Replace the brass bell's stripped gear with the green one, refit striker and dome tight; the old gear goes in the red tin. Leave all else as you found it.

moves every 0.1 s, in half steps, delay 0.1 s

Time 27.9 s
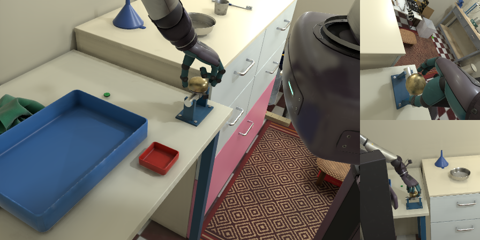C536 R519618455499600501600501510064t515507624i524587626m506587625r490541566l479539560e479513383

R503496503497638500500
R503498503497636500500e547514620
R503498503497616500500
R501498501497592500500
R503496500497558500500
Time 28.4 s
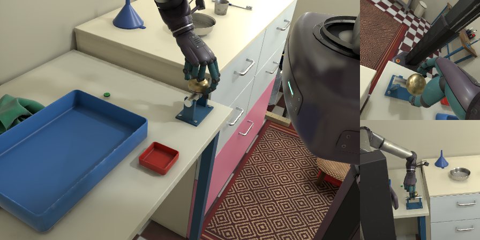C536 R519618456500600501560501420064t515507624i524587626m506587625r490541566l479539560e488515405

hold
hold
hold
hold
R501504499t500511500i499490500m500489500
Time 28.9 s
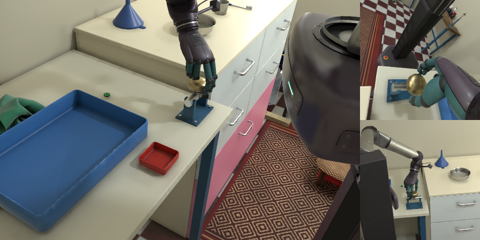C536 R519617456500600500549500413063t515508624i524586626m506586625r490541566l479539560e490515408

R501506499i499488500m500488500
R501506499t500502500i499500500m500499500
Rt500507499i500500499m500499499r500500499l500501499
R501502499500496500500t501515498i500496499m500495498r500500497l500500497e494514489
R501500499500490500500t501520497i500491499m500491498e491514486
